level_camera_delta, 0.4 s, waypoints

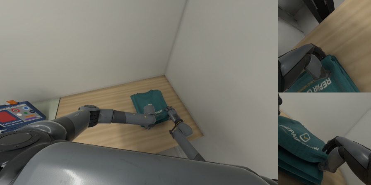R 248 782 332, -14 86 49, -25 -51 82, 42, tips 17 17 123, 26 76 125, 6 75 124, -15 75 121. L 51 790 257, -14 86 49, -25 -51 83, 44, tips 17 -17 124, 26 -77 123, 6 -78 123, -15 -75 121. Base. Head 7 54. Camera 1674, 0 81 58, 100 0 0

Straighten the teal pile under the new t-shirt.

R501498497499500500499t500501500i500500500m500500500r500500500 L500500497498500500502t500499500i500495502m500500501r500500500 B500500500
